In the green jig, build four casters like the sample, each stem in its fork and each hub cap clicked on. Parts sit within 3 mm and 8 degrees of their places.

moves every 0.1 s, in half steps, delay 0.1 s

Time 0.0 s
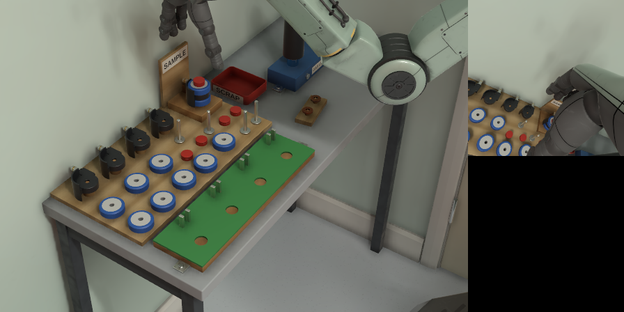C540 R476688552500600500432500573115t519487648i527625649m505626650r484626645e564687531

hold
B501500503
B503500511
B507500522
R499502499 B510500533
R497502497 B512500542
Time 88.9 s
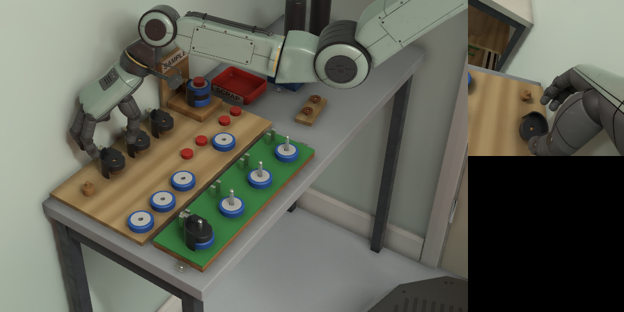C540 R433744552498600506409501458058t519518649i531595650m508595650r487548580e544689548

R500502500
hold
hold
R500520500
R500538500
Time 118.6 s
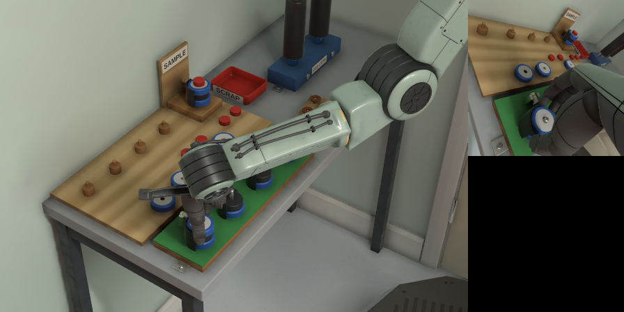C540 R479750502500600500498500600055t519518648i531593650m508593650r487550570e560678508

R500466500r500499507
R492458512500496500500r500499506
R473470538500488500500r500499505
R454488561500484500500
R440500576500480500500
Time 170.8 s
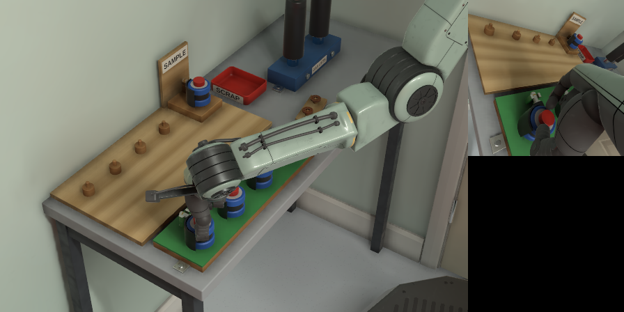C540 R480749502500600500491500600021t522528629i523583631m508553580r487550571e564680509

R503484473i499501500m500500507r500499507
R502494466m500500506r500499505
R502504469t500501500m500500505
R502510480r500500502
R504516496
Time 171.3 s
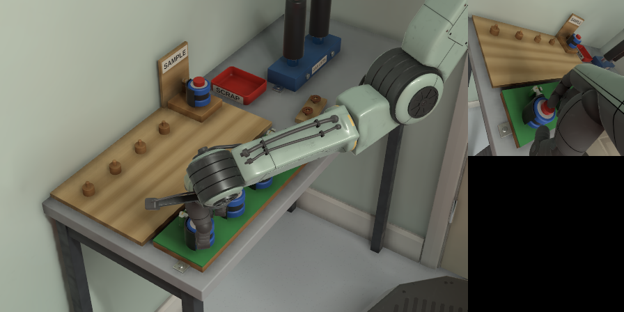C540 R480749494500600500491500600021t522528629i523584630m508553589r487548579e562678505

R504524504
R506532505
R507536504
R509540503i499503504
R507540501i499504506
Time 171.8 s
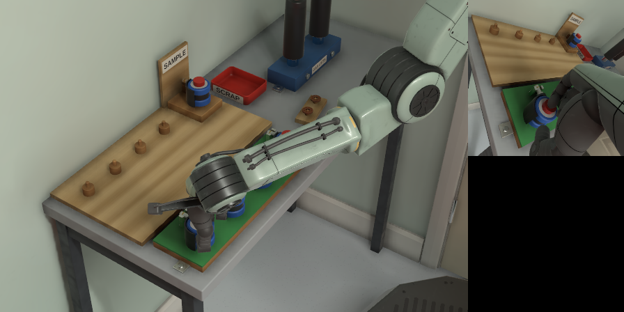C540 R481750496498600502491498600019t522529629i524581625m508553589r487549580e562678505

R507538501i498505508
Ri498506509
Ri498507510
R507534501t500497500i497510510
R507514501t500494500i497516510
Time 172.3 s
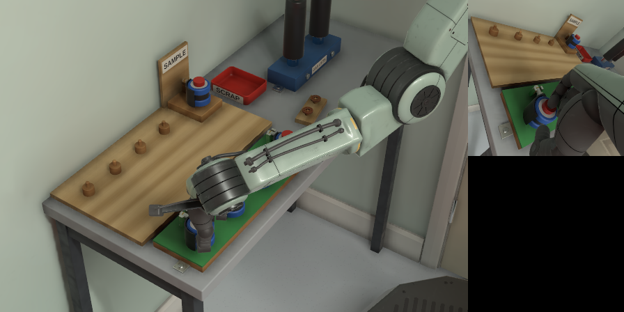C540 R481750496497600503491497600019t522528629i523581627m508553589r487549580e562678504

R506488503t498491506i495522514
R493462513t497490512i495526516
R478442523t497489515i497523515
R461428530t499493512i500505508
R450428536i501493503
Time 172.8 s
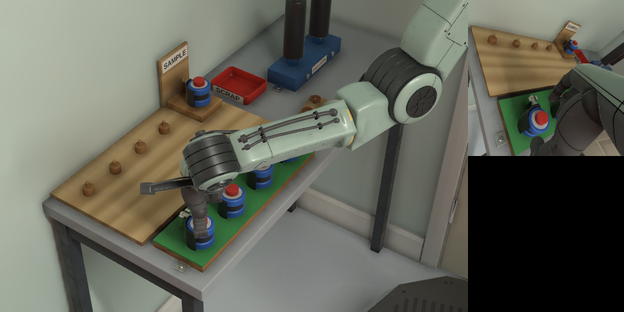C540 R476737499500600500491500600049t519513645i519610648m508553589r487549580e561678507

R445436539i501491500
R443444537
R449454534t500499500i500498500
R457464531
R467478524t499499500
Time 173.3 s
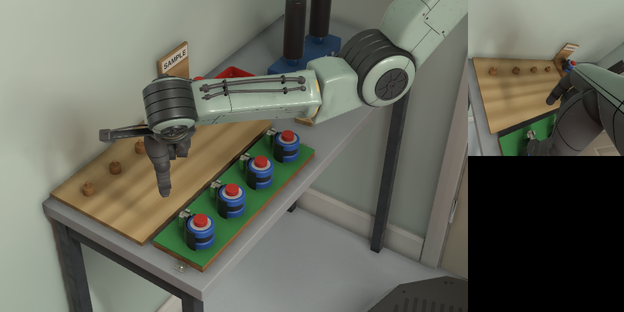C540 R462723509500600500491501600045t520512647i519601648m508553589r487549580e549670509

R478492515501500501500t500499500
R490498507
R497500503
hold
hold
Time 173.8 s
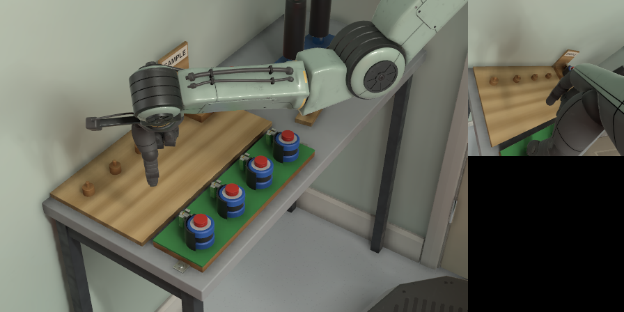C540 R459722511500600500491500600046t520512647i519601648m508553589r487549580e547668510

hold
hold
hold
hold
hold
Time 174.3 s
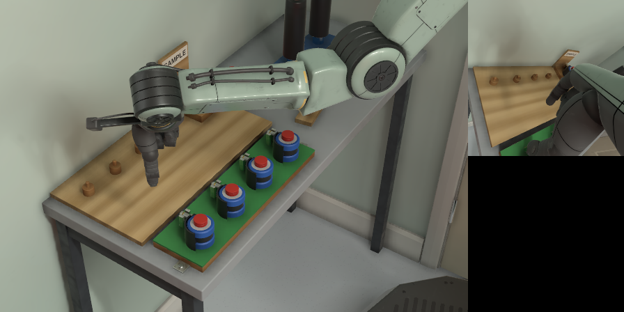C540 R459722511500600500491500600046t520512647i519601648m508553589r487549580e547668510

done
